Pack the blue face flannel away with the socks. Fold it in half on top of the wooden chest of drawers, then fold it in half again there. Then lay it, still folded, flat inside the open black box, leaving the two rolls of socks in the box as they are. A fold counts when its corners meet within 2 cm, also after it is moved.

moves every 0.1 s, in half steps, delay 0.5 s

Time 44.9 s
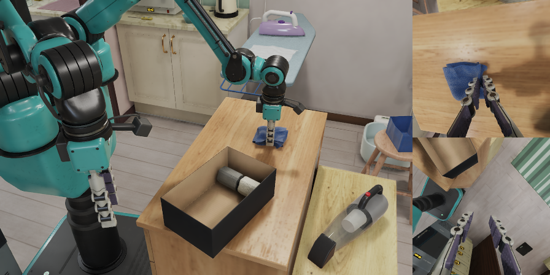C535 R453617359501600501513501401040e391508430 L544675486503599513480514403008e469548504

L504470521492502501500
L504456528489500501500
L504454528489500501500
L503462520
hold
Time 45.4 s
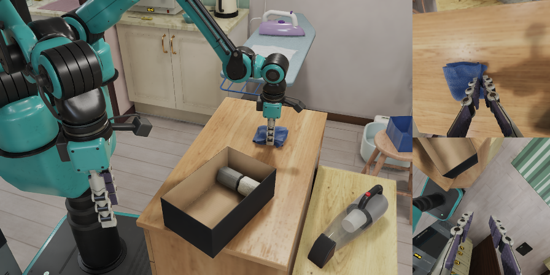C535 R453617359501600501513501401040e391508430 L544675487502599512480512403008e470548505

L499490504497500500490
hold
L499496502500500500500
hold
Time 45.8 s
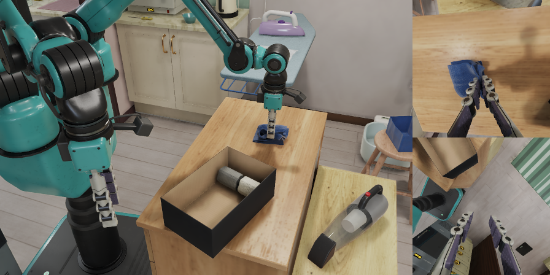C535 R453617359500600501513501401040e391508430 L545670490501600507480507402006e468543509

hold
hold
L496510502503500500500
L493522500508500499500
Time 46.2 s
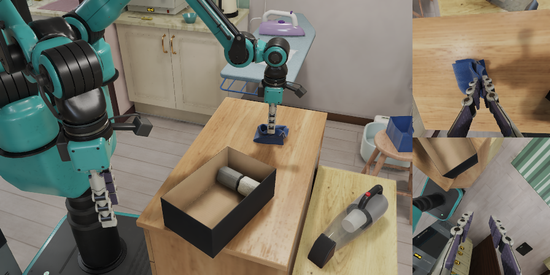C535 R453617359500600501513501401040e391508430 L545667492501600505479505402005e467542511

L492526494515500497500
L493522490521500496500
L496514492518498496500
hold
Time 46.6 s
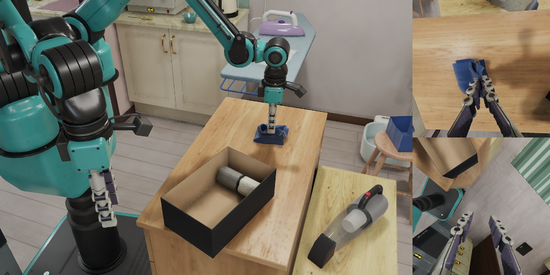C535 R453617359500600501513501401040e391508430 L545667492501600505479505402005e467542510

L499500502
hold
hold
hold
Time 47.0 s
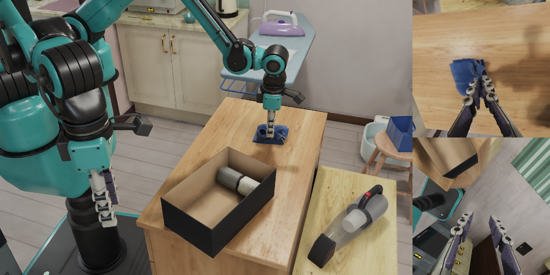C535 R453617359500600501513501401040e391508430 L544671491502599512480512403005e468544507

L499496502500500500511
L499492502500500500521
L497480498
L496466495500502500519
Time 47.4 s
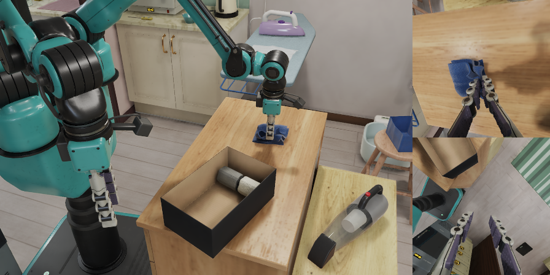C535 R453617359500600501513501401040e391508430 L544672490503599517480517403005e468546505

L491450488501502498500
L487440487503500500515
L483448489503500500500
L484462495503500500500
L488478499
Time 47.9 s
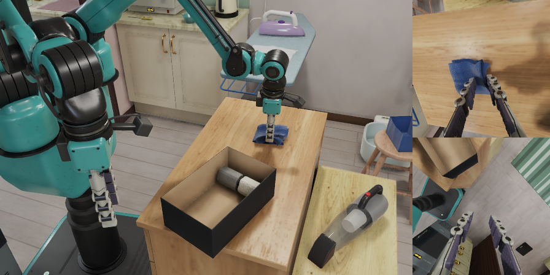C535 R453617359500600501513501401040e391508430 L544671490503599517480517403026e468545505

hold
hold
hold
hold
